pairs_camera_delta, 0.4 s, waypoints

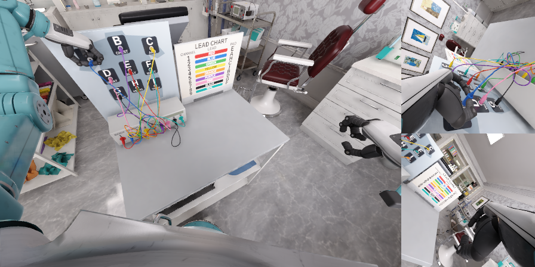R 408 10 387, 6 3 100, -15 -99 4, 13, tips 18 27 107, 18 67 107, 7 43 74. L -407 -258 507, -14 38 92, -89 35 -28, 2, tips 17 -34 106, 21 -57 108, 7 -46 63. Base. Head 9 52. Camera 598, 0 -62 -79

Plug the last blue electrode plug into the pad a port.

R: position x=+0 y=+0 z=+0 grip=+1 thumb thumb_x=+0 thumb_y=+1 thumb_z=+0 index index_x=+0 index_y=+0 index_z=+0 middle middle_x=+0 middle_y=+0 middle_z=+0 | L: position x=-3 y=+0 z=-1 rotation rx=+1.3 ry=-4.4 rz=-4.2 grip=-2 thumb thumb_x=+2 thumb_y=-8 thumb_z=-4 index index_x=+0 index_y=+10 index_z=-7 middle middle_x=+0 middle_y=+0 middle_z=+0 | base forward=+0 left=+0 turn_left=+0.0 | head pan=-0.1 tilt=+0.0
